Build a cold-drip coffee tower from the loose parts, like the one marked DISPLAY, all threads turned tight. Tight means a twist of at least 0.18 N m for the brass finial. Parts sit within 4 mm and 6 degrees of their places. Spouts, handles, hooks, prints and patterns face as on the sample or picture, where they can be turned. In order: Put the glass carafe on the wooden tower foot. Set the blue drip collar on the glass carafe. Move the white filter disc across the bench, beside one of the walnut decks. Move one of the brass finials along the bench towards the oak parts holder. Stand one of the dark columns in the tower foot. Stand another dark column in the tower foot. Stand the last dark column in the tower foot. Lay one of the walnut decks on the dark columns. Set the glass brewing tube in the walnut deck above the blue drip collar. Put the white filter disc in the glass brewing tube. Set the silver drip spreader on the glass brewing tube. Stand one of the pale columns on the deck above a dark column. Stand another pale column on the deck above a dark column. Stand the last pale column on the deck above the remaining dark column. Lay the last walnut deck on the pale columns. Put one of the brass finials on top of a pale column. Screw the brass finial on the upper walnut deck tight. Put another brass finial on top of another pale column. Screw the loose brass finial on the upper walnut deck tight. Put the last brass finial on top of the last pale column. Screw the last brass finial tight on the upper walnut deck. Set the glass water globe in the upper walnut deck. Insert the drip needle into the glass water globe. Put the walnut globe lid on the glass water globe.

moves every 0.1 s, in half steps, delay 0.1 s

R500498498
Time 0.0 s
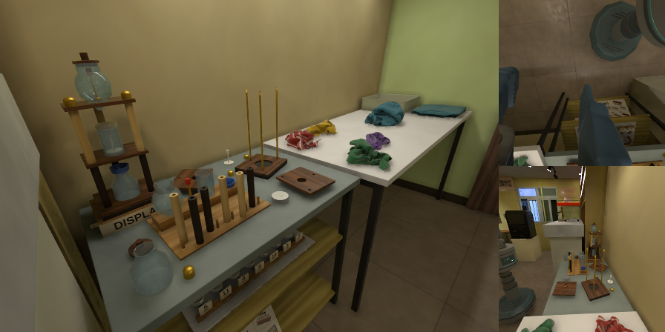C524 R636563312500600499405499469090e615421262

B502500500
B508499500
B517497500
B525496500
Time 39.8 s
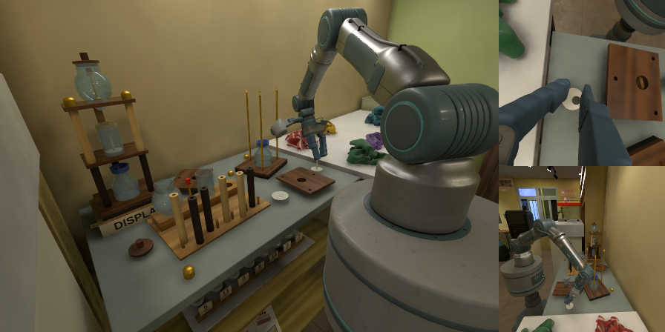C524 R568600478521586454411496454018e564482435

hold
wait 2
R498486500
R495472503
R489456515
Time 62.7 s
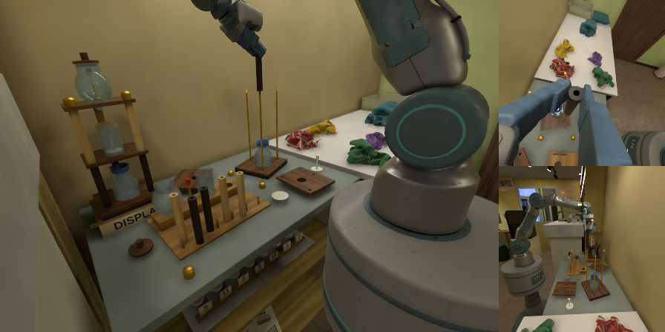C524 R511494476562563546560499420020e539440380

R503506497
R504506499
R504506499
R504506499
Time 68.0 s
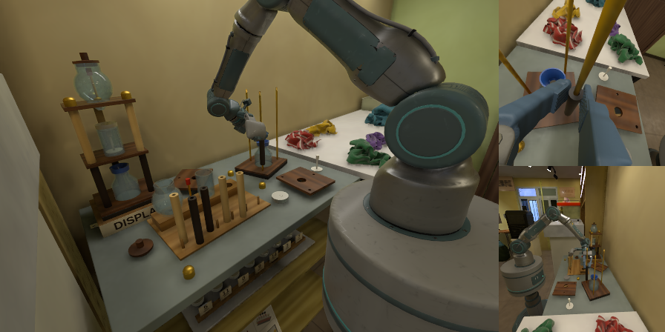C524 R512571476562563547560499420020e520461398

R503524497
R503516497
hold
R502500500
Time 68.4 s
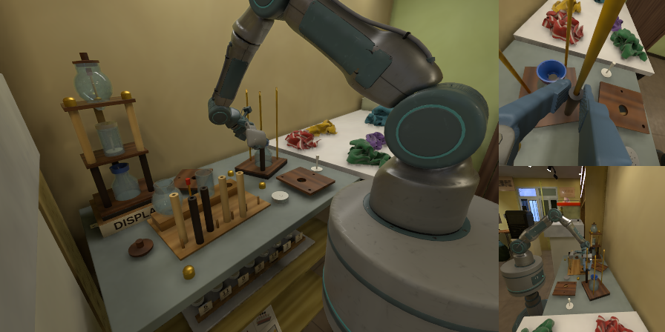C524 R512577476562563547560499420020e518465401

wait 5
R502496500
hold
hold
hold
R501498498500500500513
R503498497
hold
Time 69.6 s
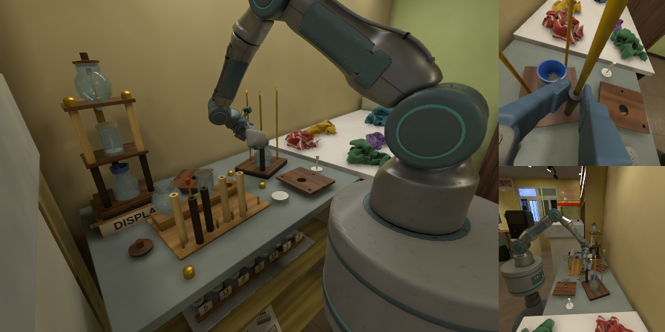C524 R511577476562563546560499420020e518465401

hold
hold
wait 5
R498490492
R492482485
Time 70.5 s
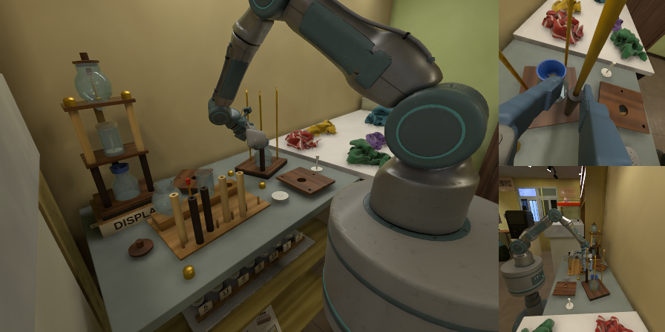C524 R512577476562563546560499420033e518465401

R477470475
R468462469
R462460464500504502500
R464466455502508501500
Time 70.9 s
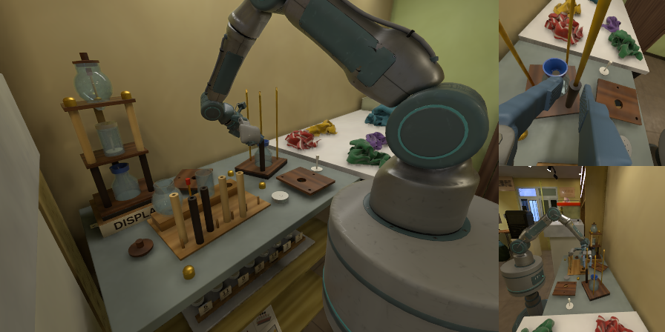C524 R506570470562563546560500420033e517463397

R458476430502512500500
R451482403500516500500
R447488383500520500500
R446494373498520499500
